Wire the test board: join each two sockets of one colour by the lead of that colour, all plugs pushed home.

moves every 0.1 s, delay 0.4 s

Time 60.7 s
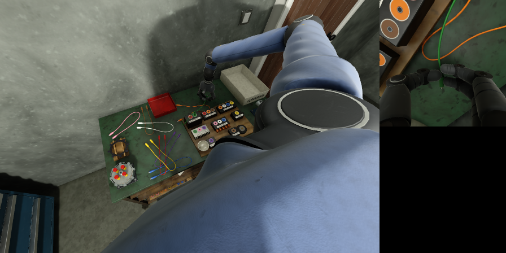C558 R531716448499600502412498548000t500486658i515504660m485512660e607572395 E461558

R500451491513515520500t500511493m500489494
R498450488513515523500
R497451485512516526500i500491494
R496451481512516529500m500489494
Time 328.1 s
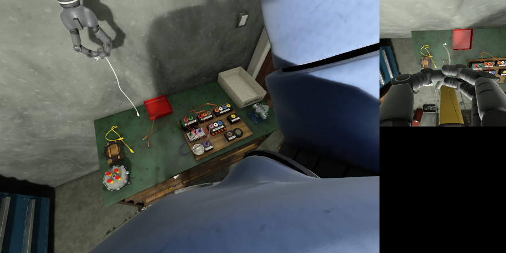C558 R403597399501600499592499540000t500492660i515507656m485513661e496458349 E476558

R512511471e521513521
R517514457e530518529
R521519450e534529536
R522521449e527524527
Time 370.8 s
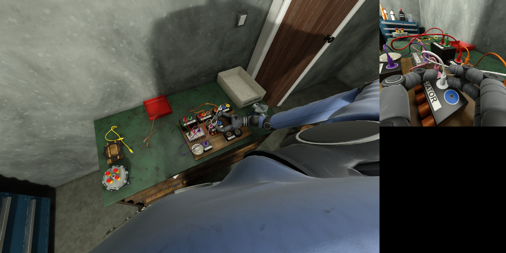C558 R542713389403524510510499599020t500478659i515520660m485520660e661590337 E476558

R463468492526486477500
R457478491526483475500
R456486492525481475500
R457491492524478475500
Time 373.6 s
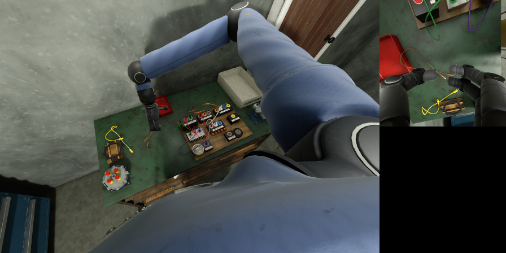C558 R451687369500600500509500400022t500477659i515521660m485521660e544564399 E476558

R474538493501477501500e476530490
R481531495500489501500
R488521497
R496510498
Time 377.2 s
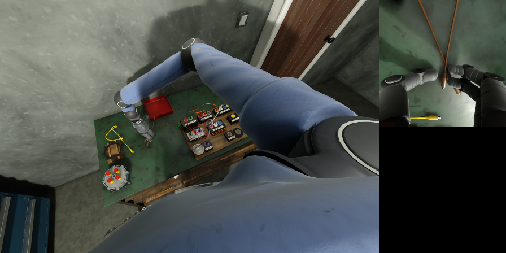C558 R426731370513599492583485446020t500478658i515520660m485520660e506588387 E476558

R503503496t500506498i500494498m500494498
Rt500507498m500494498
Rt500508498i500495499m500494499
Rt500508497i500495499m500493499
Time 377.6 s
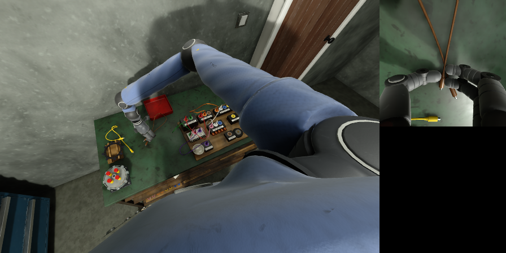C558 R426732369512599492583485446006t500486654i515514657m485514657e507589387 E476558

Rt500508497
Rt500509496i500495498m500492498
Ri500495498
Rm500492498
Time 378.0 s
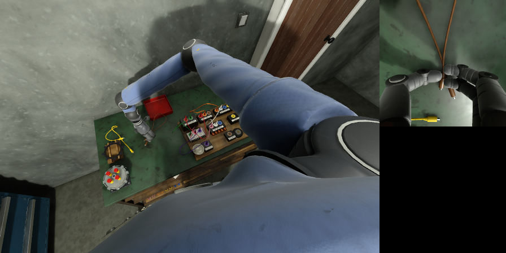C558 R426732369512599492583485446002t500487656i515510657m485513657e507589387 E476558

Rt500510496
R501503497t500509496
R501500498t500505498i500499500m500496499
R501498498t500496501i500507502m500503501
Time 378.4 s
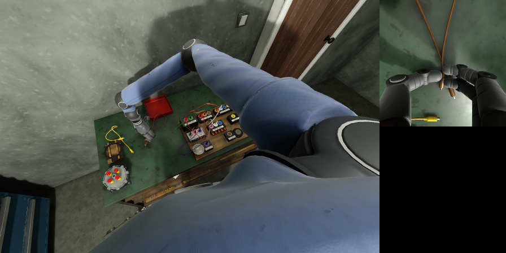C558 R427732369513599492583485446001t500487656i515509657m485512658e507589387 E476558

Rt500491502i500512503m500509502
Rt500489501i500513502m500510502
Rt500489502i500508501m500509501
Rt500491502m500506501
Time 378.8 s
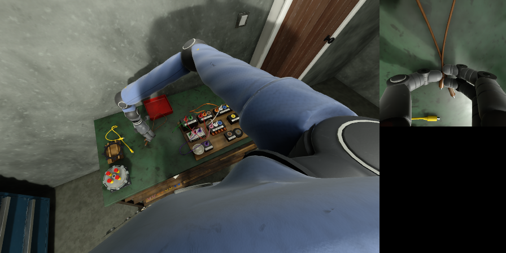C558 R427732369513599491583485446001t500487657i515509658m485512658e507589387 E476558

Rm500502500
Rt500495503m500499500
hold
hold
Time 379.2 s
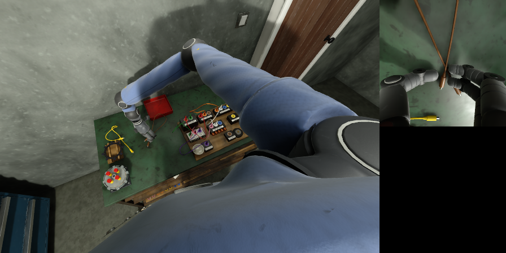C558 R427731369513599491583484446020t500479657i515521660m485521660e507588387 E476558

Rt500496503
hold
Rt500500503i500497500m500497500
Rt500504501i500496500m500496500
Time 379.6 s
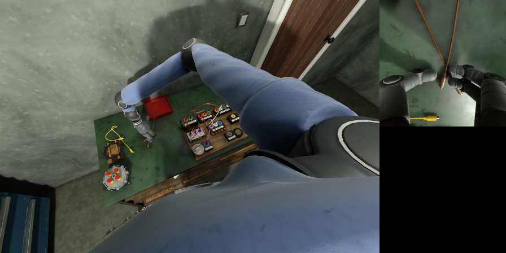C558 R427731369513599491583484446024t500476657i515522660m485522660e507588387 E476558

R500501498t500504501i500495500m500495500
R501502497t500504500i500495500m500495500
R501503497t500503501i500496500m500496500
R501504498t500502501i500497500m500497500
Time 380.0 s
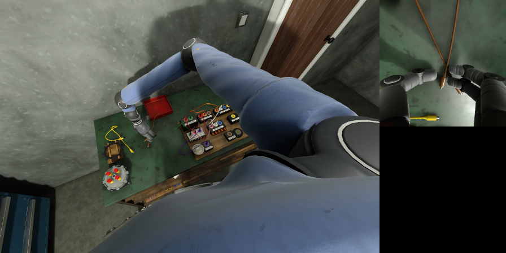C558 R427731369513599492583485446021t500477658i515521660m485521660e507588387 E476558

R501504498t500502501i500495500m500501500
Rt500502501
R500504498t500503501i500500501
R500504498t500503502
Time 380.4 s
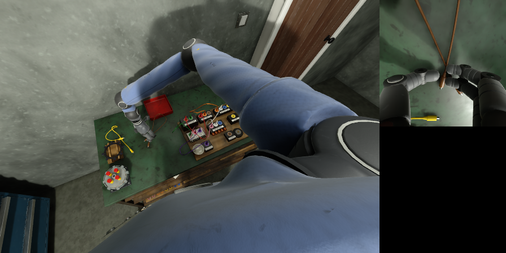C558 R427732369513599492583485446011t500482657i515516660m485516660e507589387 E476558

Ri500501501
Rt500502502
Rt500502502
Rt500502502
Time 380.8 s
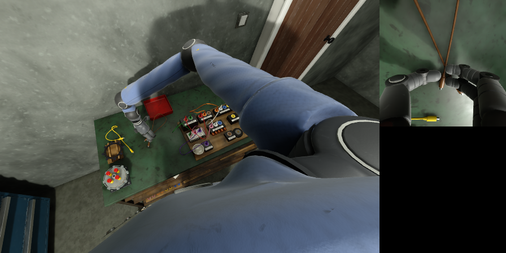C558 R427732369513599492583485446008t500485657i515514660m485516660e507589387 E476558

Rt500498501i500500501m500499500
Rt500502498i500496499m500495498
Rt500507496i500492497m500491496
Rt500509495i500491496m500490495
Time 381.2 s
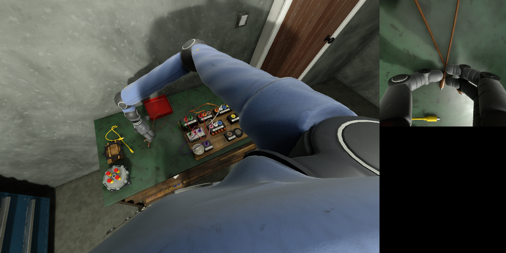C558 R427732369513599492583485446005t500489657i515515659m485517660e507589387 E476558

Rm500492496
Rt500509495m500492497
hold
Ri500495498
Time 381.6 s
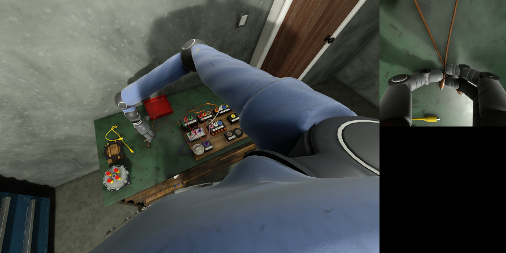C558 R427732369513599492583485446002t500489657i515512658m485515658e507589387 E476558

hold
R500503498500500500500
R495501501502500503500
R490500505504500506500
R489500506505500507500
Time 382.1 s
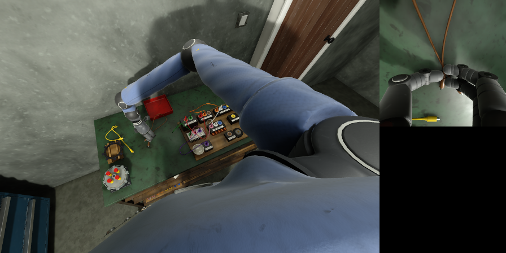C558 R427732369513599492583485446000t500490657i515510657m485514658e507589387 E476558

R491501505506500508500
R495502502504500506500
R498502500
R499500499
